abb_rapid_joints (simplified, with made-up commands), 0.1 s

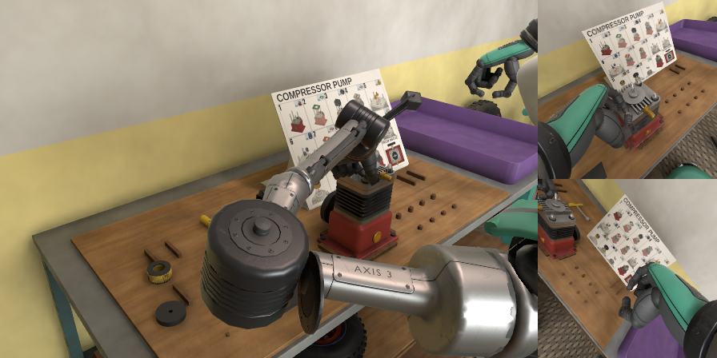R joints 116 92 -65 115 105 -88 7, 417 -343 285, 1 0 -100, 93 37 1, 5, tips 17 32 106, 18 62 108, 7 43 74, -10 40 66, -21 39 59. L joints 119 56 -91 128 83 -55 71, 446 30 183, -10 -42 -90, -96 28 -2, 0, tips 19 -38 105, 19 -57 108, 6 -45 62, -11 -43 56, -22 -42 51. Torso joints 196. Base. Camera -26 659 578, 69 -56 -46, -63 -78 1
T_ROB_R: MoveAbsJ [115.6,91.5,-65.1,115.3,104.6,-87.9,6.8], v10, fine, tool0;
T_ROB_R: g_MoveTo 5.3;
T_ROB_R: Set_thumb [17.2,32.4,105.9];
T_ROB_R: Set_index [18.0,62.2,108.0];
T_ROB_R: Set_middle [6.7,43.3,74.0];
T_ROB_R: Set_ring [-9.8,39.8,66.0];
T_ROB_R: Set_little [-21.1,38.7,59.2];
T_ROB_L: MoveAbsJ [118.6,56.4,-91.3,128.4,83.2,-55.1,70.9], v10, fine, tool0;
T_ROB_L: g_MoveTo 0.0;
T_ROB_L: Set_thumb [19.5,-37.6,105.2];
T_ROB_L: Set_index [18.6,-56.9,108.0];
T_ROB_L: Set_middle [6.4,-44.9,62.4];
T_ROB_L: Set_ring [-10.5,-43.0,56.0];
T_ROB_L: Set_little [-22.0,-41.9,51.0];
Set_torso [196.3];
Set_base [0.0,0.0,0.0];

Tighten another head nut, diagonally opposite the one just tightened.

T_ROB_R: MoveAbsJ [115.5,91.5,-65.1,115.3,104.6,-87.9,6.8], v10, fine, tool0;
T_ROB_R: g_MoveTo 5.6;
T_ROB_R: Set_thumb [17.2,32.4,105.8];
T_ROB_R: Set_index [18.0,62.1,108.0];
T_ROB_R: Set_middle [6.6,43.3,74.2];
T_ROB_R: Set_ring [-9.9,39.9,66.0];
T_ROB_R: Set_little [-21.6,38.7,58.9];
T_ROB_L: MoveAbsJ [118.5,56.4,-91.4,128.5,83.0,-55.0,71.0], v10, fine, tool0;
T_ROB_L: g_MoveTo 2.1;
T_ROB_L: Set_thumb [19.5,-34.6,105.2];
T_ROB_L: Set_index [18.6,-59.9,108.0];
T_ROB_L: Set_middle [6.4,-44.8,63.0];
T_ROB_L: Set_ring [-10.6,-43.0,55.9];
T_ROB_L: Set_little [-21.0,-41.1,51.6];
